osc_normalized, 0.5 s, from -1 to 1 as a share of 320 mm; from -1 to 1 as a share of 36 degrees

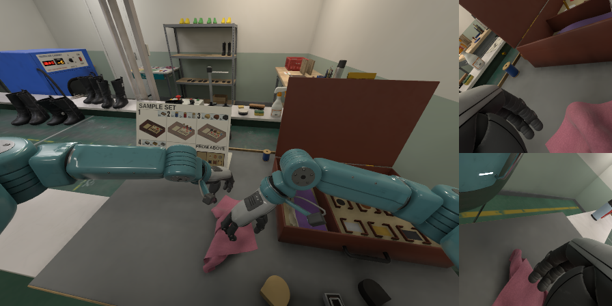R 356 -41 80, 0 0 -100, -20 98 0, 48, tips 15 15 124, 21 79 126, 4 79 125. L 486 28 73, 0 0 -100, -76 65 0, 46, tips 15 -16 124, 21 -77 126, 4 -77 126. Base. Head 0 37. Camera 161 0 490, 80 0 -60, 0 -100 0

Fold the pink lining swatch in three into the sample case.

[0.005, 0.014, -0.088, 0.000, 0.000, 0.000, -0.01, 0.000, 0.000, 0.000, 0.000, 0.000, 0.000, 0.000, 0.000, 0.000, 0.000, -0.007, -0.077, 0.000, 0.001, 0.038, 0.08, 0.000, -0.004, 0.000, 0.000, 0.004, 0.000, 0.000, 0.003, 0.000, 0.000, 0.000, 0.000, 0.000, 0.000]
